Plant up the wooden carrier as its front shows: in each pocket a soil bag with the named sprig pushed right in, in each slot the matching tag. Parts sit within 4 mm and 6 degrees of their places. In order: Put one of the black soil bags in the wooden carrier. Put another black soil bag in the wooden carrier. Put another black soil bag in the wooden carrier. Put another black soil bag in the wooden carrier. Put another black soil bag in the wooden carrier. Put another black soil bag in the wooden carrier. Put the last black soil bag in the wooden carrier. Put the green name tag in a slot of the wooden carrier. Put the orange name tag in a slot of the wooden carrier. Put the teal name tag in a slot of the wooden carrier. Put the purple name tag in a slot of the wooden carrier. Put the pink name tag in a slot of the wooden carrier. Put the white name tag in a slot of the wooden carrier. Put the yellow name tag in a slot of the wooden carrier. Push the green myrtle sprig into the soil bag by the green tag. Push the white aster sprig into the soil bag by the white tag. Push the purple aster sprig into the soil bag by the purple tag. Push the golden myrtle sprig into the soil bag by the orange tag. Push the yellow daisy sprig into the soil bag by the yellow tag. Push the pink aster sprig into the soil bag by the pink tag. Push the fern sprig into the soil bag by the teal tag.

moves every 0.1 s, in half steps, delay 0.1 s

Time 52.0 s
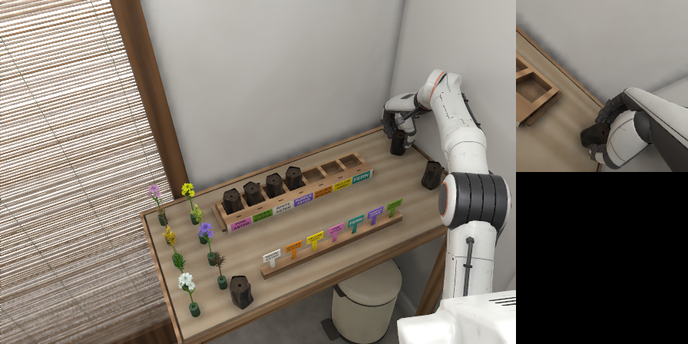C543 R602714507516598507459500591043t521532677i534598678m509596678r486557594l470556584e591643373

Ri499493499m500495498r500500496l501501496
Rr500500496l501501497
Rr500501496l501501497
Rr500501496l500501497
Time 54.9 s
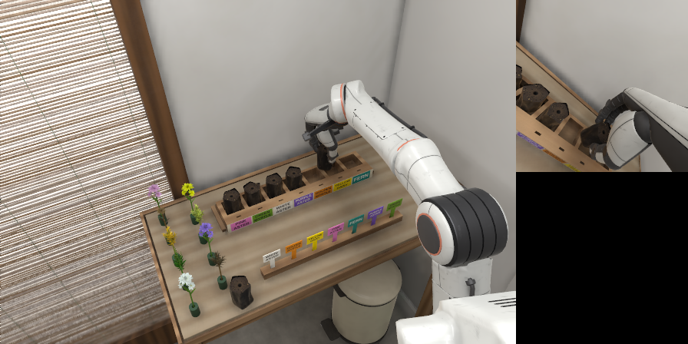C543 R537699478516598507460500591042t521533677i534597678m509596678r486561580l469559572e571625345

R474516485
R491514495
hold
R502496498
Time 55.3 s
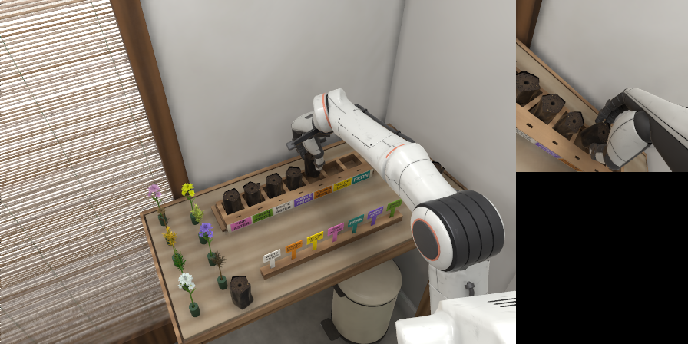C543 R529702474516598507459500591042t521533677i534597678m509596678r486561580l469559572e569625344

hold
hold
hold
Rt502511498
R504498498
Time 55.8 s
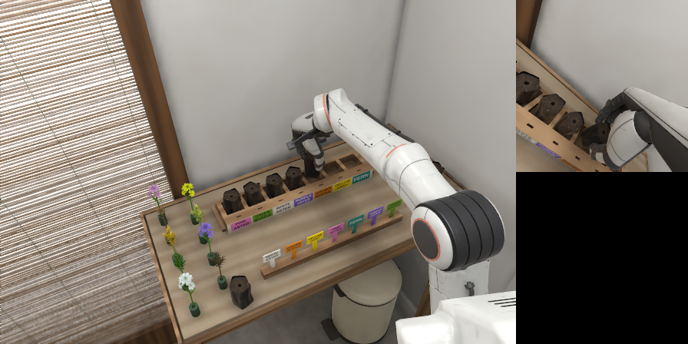C543 R529702474516598507459500591042t521533677i534597678m509596678r486561580l469559572e569625344

hold
hold
hold
R502504500
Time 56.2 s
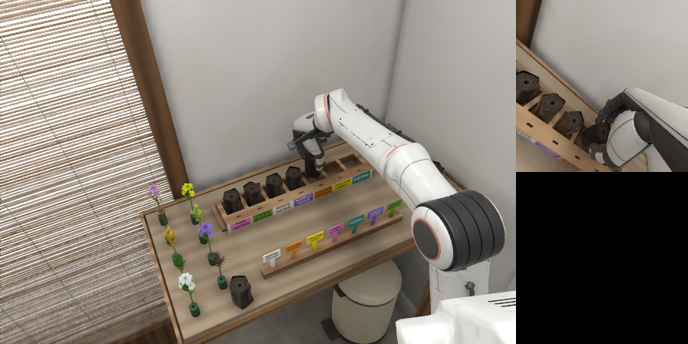C543 R530702474516598507459500591042t522533677i534597678m509596678r486561580l469559572e569624344

R504512500
R504524498
R502532498
R500536498
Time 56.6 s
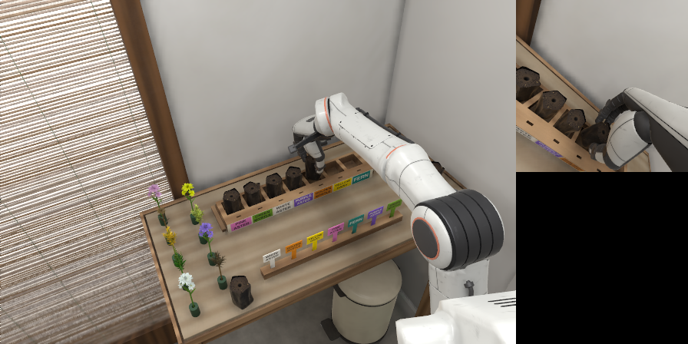C543 R530706474516598507459500591042t522533677i534597678m509596678r486561580l469559572e569625344

R500528498
R500516498
R502508498
hold
